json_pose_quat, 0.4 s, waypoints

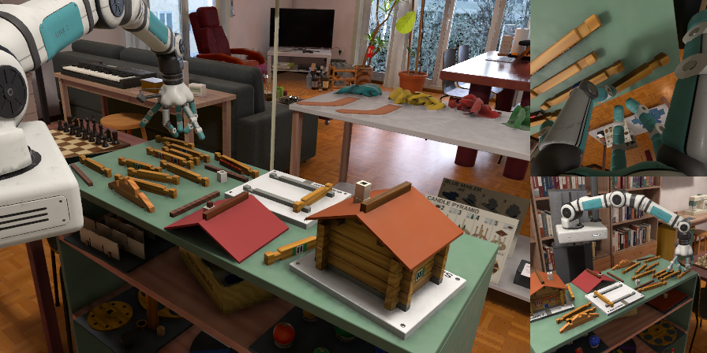R 559 564 55, 9 4 -99, 87 48 10, 22, tips 0 -19 147, 113 -37 129, 11 16 147, -11 16 147, -113 -36 129. Base. Camera 87 -694 470, 49 78 -39, 85 -52 3
{"arm": {"position": [0.559, 0.564, 0.055], "rotation": [0.029, 0.510, 0.859, 0.042], "gripper": 0.022, "thumb": [0.000, -0.019, 0.147], "index": [0.113, -0.037, 0.129], "middle": [0.011, 0.016, 0.147], "ring": [-0.011, 0.016, 0.147], "little": [-0.113, -0.036, 0.129]}, "base": [0.000, 0.000, 0.000]}

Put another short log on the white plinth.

{"arm": {"position": [0.557, 0.571, 0.045], "rotation": [0.028, 0.511, 0.858, 0.043], "gripper": 0.023, "middle": [0.012, 0.016, 0.147], "ring": [-0.012, 0.016, 0.146]}, "base": [0.000, -0.001, 0.000]}
